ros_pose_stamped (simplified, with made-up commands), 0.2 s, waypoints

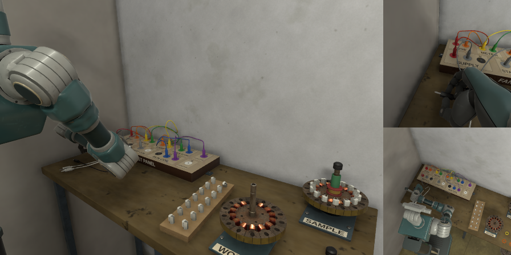R 442 247 30, 16 47 -87, 95 -31 1, 2, tips 18 34 106, 19 58 108, 6 44 67, -10 41 60, -22 40 55. Base. Camera -244 -690 439, 84 47 -28, 48 -88 -3
pose: {position: {x: 0.4419, y: 0.2467, z: 0.0301}, orientation: {x: -0.781, y: -0.570, z: -0.210, w: 0.146}}
gripper: {position: 0.0021}
thumb: {thumb_x: 0.0180, thumb_y: 0.0336, thumb_z: 0.1065}
index: {index_x: 0.0190, index_y: 0.0576, index_z: 0.1082}
middle: {middle_x: 0.0064, middle_y: 0.0438, middle_z: 0.0671}
ring: {ring_x: -0.0096, ring_y: 0.0413, ring_z: 0.0595}
little: {little_x: -0.0216, little_y: 0.0401, little_z: 0.0545}
base: {forward: 0.0000, left: 0.0000, turn_left: 0.000}

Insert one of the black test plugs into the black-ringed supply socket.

pose: {position: {x: 0.4422, y: 0.2471, z: 0.0304}, orientation: {x: -0.781, y: -0.570, z: -0.210, w: 0.146}}
gripper: {position: 0.0000}
thumb: {thumb_x: 0.0180, thumb_y: 0.0351, thumb_z: 0.1057}
index: {index_x: 0.0187, index_y: 0.0539, index_z: 0.1063}
middle: {middle_x: 0.0064, middle_y: 0.0446, middle_z: 0.0669}
ring: {ring_x: -0.0097, ring_y: 0.0411, ring_z: 0.0587}
little: {little_x: -0.0214, little_y: 0.0400, little_z: 0.0547}
base: {forward: 0.0000, left: -0.0001, turn_left: 0.000}
